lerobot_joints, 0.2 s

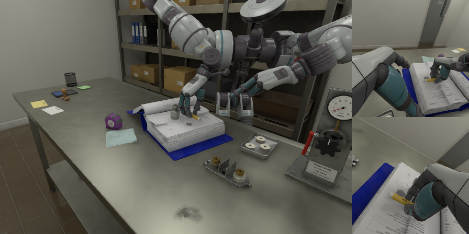R joints 1 131 15 132 71 -71 127, 588 -395 106, 0 1 -100, 53 -85 -1, 9, tips 22 43 153, 30 72 154, 6 74 155. L joints 145 20 -122 89 -5 35 159, 687 -195 226, -52 -43 -73, -59 80 -5, 84, tips 22 14 152, 30 -130 154, 8 -50 80. Torso joints 418. Camera 1464 -463 477, -91 0 -41, -1 100 1
{"right_j1.pos": 0.8, "right_j2.pos": 130.7, "right_j3.pos": 14.6, "right_j4.pos": 131.7, "right_j5.pos": 70.9, "right_j6.pos": -71.3, "right_j7.pos": 127.1, "right_grip.pos": 8, "right_thumb_x.pos": 22.4, "right_thumb_y.pos": 43.4, "right_thumb_z.pos": 152.5, "right_index_x.pos": 30.2, "right_index_y.pos": 72.2, "right_index_z.pos": 154.2, "right_middle_x.pos": 6.4, "right_middle_y.pos": 74.0, "right_middle_z.pos": 154.6, "left_j1.pos": 144.8, "left_j2.pos": 19.7, "left_j3.pos": -121.5, "left_j4.pos": 89.5, "left_j5.pos": -4.8, "left_j6.pos": 34.8, "left_j7.pos": 158.8, "left_grip.pos": 70, "left_thumb_x.pos": 21.6, "left_thumb_y.pos": 14.2, "left_thumb_z.pos": 151.7, "left_index_x.pos": 30.0, "left_index_y.pos": -129.7, "left_index_z.pos": 153.6, "left_middle_x.pos": 7.6, "left_middle_y.pos": -50.0, "left_middle_z.pos": 79.9, "t1.pos": 418.1}

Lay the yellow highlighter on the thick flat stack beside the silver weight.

{"right_j1.pos": 0.7, "right_j2.pos": 130.4, "right_j3.pos": 14.6, "right_j4.pos": 131.8, "right_j5.pos": 70.5, "right_j6.pos": -71.3, "right_j7.pos": 127.2, "right_grip.pos": 0, "right_thumb_x.pos": 24.1, "right_thumb_y.pos": 56.5, "right_thumb_z.pos": 148.5, "right_index_x.pos": 29.5, "right_index_y.pos": 62.2, "right_index_z.pos": 150.7, "right_middle_x.pos": 6.1, "right_middle_y.pos": 70.2, "right_middle_z.pos": 152.8, "left_j1.pos": 144.7, "left_j2.pos": 19.6, "left_j3.pos": -121.5, "left_j4.pos": 89.4, "left_j5.pos": -4.7, "left_j6.pos": 34.8, "left_j7.pos": 158.7, "left_grip.pos": 70, "left_thumb_x.pos": 21.6, "left_thumb_y.pos": 13.5, "left_thumb_z.pos": 151.9, "left_index_x.pos": 29.9, "left_index_y.pos": -129.7, "left_index_z.pos": 153.6, "left_middle_x.pos": 7.7, "left_middle_y.pos": -50.1, "left_middle_z.pos": 79.8, "t1.pos": 418.5}
